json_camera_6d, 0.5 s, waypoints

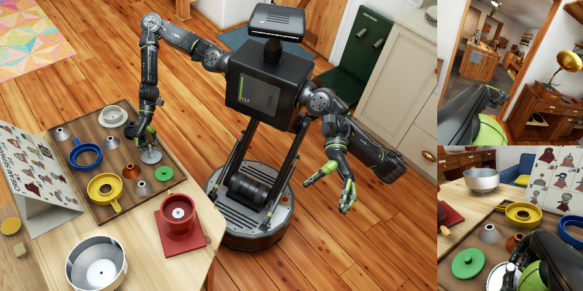R -276 13 1469, 35 85 39, -72 51 -47, 6, tips 18 31 106, 18 61 108, 6 44 74, -10 40 66, -21 39 60. L 284 135 979, -64 75 -13, -65 -45 62, 96, tips 15 12 123, 21 -106 124, 4 -106 125, -13 -107 122, -28 -104 102. Base. Camera 1965, 3 -65 -76
{"right": {"position": [-0.276, 0.013, 1.469], "rotation": [0.595, 0.119, -0.795, -0.724, 0.509, -0.465], "gripper": 0.006, "thumb": [0.018, 0.031, 0.106], "index": [0.018, 0.061, 0.108], "middle": [0.006, 0.044, 0.074], "ring": [-0.010, 0.040, 0.066], "little": [-0.021, 0.039, 0.060]}, "left": {"position": [0.284, 0.135, 0.979], "rotation": [-0.405, -0.481, -0.777, -0.649, -0.447, 0.615], "gripper": 0.096, "thumb": [0.015, 0.012, 0.123], "index": [0.021, -0.106, 0.124], "middle": [0.004, -0.106, 0.125], "ring": [-0.013, -0.107, 0.122], "little": [-0.028, -0.104, 0.102]}, "base": [0.000, 0.000, 0.000]}

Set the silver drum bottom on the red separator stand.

{"right": {"position": [-0.276, 0.006, 1.461], "rotation": [0.595, 0.119, -0.795, -0.724, 0.508, -0.466], "gripper": 0.000, "thumb": [0.018, 0.038, 0.104], "index": [0.020, 0.052, 0.104], "middle": [0.006, 0.044, 0.069], "ring": [-0.010, 0.040, 0.062], "little": [-0.020, 0.040, 0.056]}, "left": {"position": [0.284, 0.135, 0.979], "rotation": [-0.405, -0.481, -0.778, -0.649, -0.448, 0.615], "gripper": 0.096, "thumb": [0.015, 0.012, 0.123], "index": [0.021, -0.106, 0.124], "middle": [0.004, -0.106, 0.125], "ring": [-0.013, -0.107, 0.122], "little": [-0.028, -0.104, 0.102]}, "base": [0.000, 0.000, 0.001]}
